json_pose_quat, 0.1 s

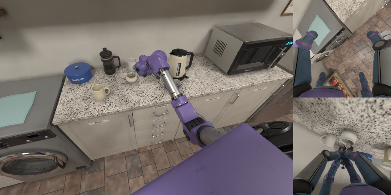R 802 -349 154, 77 10 -64, 12 95 29, 1, tips 0 -11 178, 9 1 179, 0 10 179, -10 0 178. L 467 405 401, 43 -1 -90, -17 -98 -7, 195, tips 0 110 179, 110 0 179, 0 -110 179, -110 0 179. Camera 91 -38 670, 61 -33 -72, -47 -88 0
{"right": {"position": [0.802, -0.349, 0.154], "rotation": [0.413, 0.116, 0.897, 0.110], "gripper": 0.001, "thumb": [0.000, -0.011, 0.178], "index": [0.009, 0.001, 0.179], "middle": [0.000, 0.010, 0.179], "ring": [-0.010, 0.000, 0.178]}, "left": {"position": [0.467, 0.405, 0.401], "rotation": [0.017, -0.971, 0.090, -0.220], "gripper": 0.195, "thumb": [0.000, 0.110, 0.179], "index": [0.110, 0.000, 0.179], "middle": [0.000, -0.110, 0.179], "ring": [-0.110, 0.000, 0.179]}}

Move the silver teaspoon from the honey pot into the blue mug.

{"right": {"position": [0.798, -0.347, 0.174], "rotation": [0.411, 0.116, 0.897, 0.111], "gripper": 0.000, "thumb": [0.000, 0.010, 0.164], "index": [-0.022, 0.000, 0.156], "middle": [0.000, -0.021, 0.156], "ring": [0.020, 0.000, 0.156]}}
